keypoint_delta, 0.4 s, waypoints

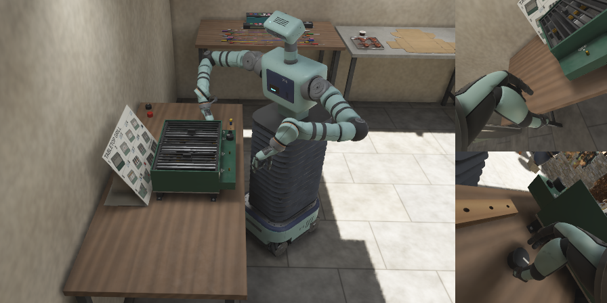R -84 1136 1747, 0 100 1, 32 1 -95, 49, tips 13 9 104, 17 70 106, 4 70 105. L 145 965 1191, 0 100 0, 94 0 34, 31, tips 13 -9 105, 12 -69 106, 5 -36 62. Base. Camera 1176, 1 59 81, 100 -1 0

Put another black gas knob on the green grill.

R502518501500501499499499498t500500500i501500500m499501500 L500500500t500500500i500500500m500500500 B500500500
